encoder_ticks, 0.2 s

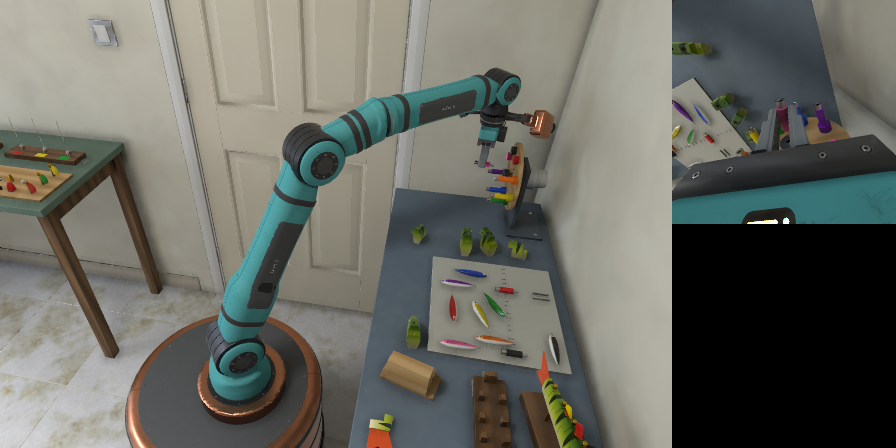R joints -40 21 67 -1 93 50, 674 515 196, -1 -3 -100, 16 99 -3, 13. Base. Camera 518 -733 875, -18 77 -61, 97 22 0
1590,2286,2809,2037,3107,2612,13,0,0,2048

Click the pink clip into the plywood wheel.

1576,2343,2716,2041,3128,2512,0,0,0,2048
